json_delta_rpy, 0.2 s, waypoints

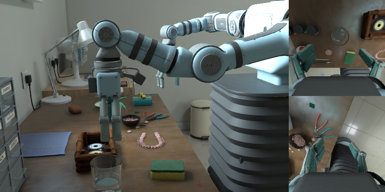R 295 -429 159, 0 0 -100, -94 -34 0, 75. L 552 212 178, 0 0 -100, 0 -100 0, 120. Camera 534 895 430, -9 -97 -24, -99 10 -2

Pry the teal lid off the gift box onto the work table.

{"right": {"position": {"x": -0.6, "y": -0.7, "z": -15.2}, "rotation": {"roll": 0.0, "pitch": 0.0, "yaw": -12.0}, "grip": 0.58}, "left": {"position": {"x": -0.2, "y": 0.1, "z": 0.1}}}
